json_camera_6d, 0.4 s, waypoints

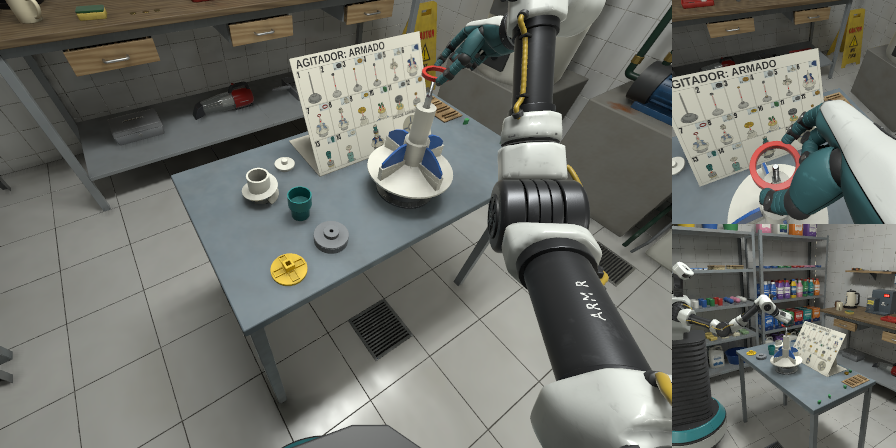R 209 -306 643, -60 46 65, 13 -75 65, 36, tips 15 12 124, 15 80 125, 6 45 65, -10 41 57, -22 41 52. Base. Head -18 42. Camera 607, 4 -65 -76
{"arm": {"position": [0.209, -0.306, 0.643], "rotation": [-0.788, -0.474, -0.393, 0.129, -0.751, 0.647], "gripper": 0.036, "thumb": [0.015, 0.012, 0.124], "index": [0.015, 0.080, 0.125], "middle": [0.006, 0.045, 0.065], "ring": [-0.010, 0.041, 0.057], "little": [-0.022, 0.041, 0.052]}, "base": [0.000, 0.000, 0.000], "head": [-0.313, 0.734]}

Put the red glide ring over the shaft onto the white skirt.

{"arm": {"position": [0.204, -0.262, 0.696], "rotation": [-0.786, -0.476, -0.395, 0.128, -0.750, 0.649], "gripper": 0.021, "thumb": [0.015, 0.019, 0.124], "index": [0.016, 0.072, 0.124], "middle": [0.006, 0.045, 0.065], "ring": [-0.010, 0.041, 0.058], "little": [-0.021, 0.041, 0.052]}, "base": [0.000, 0.000, 0.000], "head": [-0.312, 0.734]}
